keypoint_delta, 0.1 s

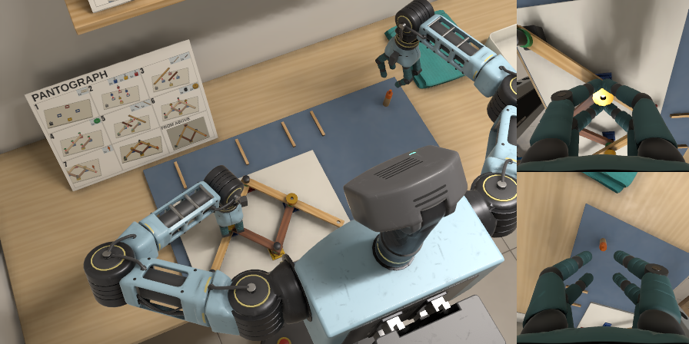R 351 1265 903, 0 100 -1, 73 -1 -69, 28, tips 19 -22 131, 19 23 131, -19 23 131, -19 -23 131. L -85 1343 514, 0 100 0, -29 0 96, 0, tips 19 5 130, 19 -7 131, -19 -6 130, -19 8 130. Base. Camera 2242, -1 90 44, 100 1 0

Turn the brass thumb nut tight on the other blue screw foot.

R500500500497499503504499497t500500500i500500500m500500500r500500500 L501499500513500504484501497t499493497i500512494m500510495r500489495 B500500500
